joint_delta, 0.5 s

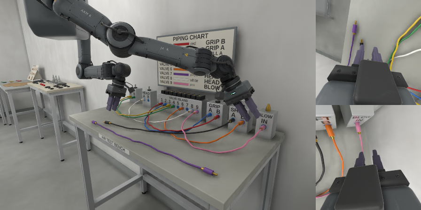R joints 48 17 -17 33 -10 -47 -27, 753 -424 120, 50 -25 -83, 53 -67 52, 26. L joints -7 -3 -51 100 24 -112 163, 202 -57 74, -34 -2 -94, 66 71 -25, 27. Torso joints 606. Base. Camera 355 -1030 344, 9 96 -26, 99 -10 -3

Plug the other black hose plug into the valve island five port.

R500501501501499499500500 L506470482464566518528500 B500500500
